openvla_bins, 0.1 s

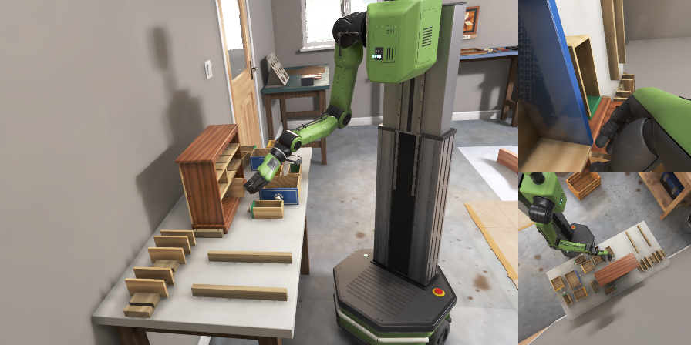R -25 57 1276, -67 60 44, -19 43 -88, 18, tips 16 30 125, 21 63 126, 4 63 125, -12 64 122. Base. Camera 663, -11 -90 -42

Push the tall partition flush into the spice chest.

123 128 129 128 128 129 49 128 128 128 128 128 128 128 128 128 128 128 128 128 128 128
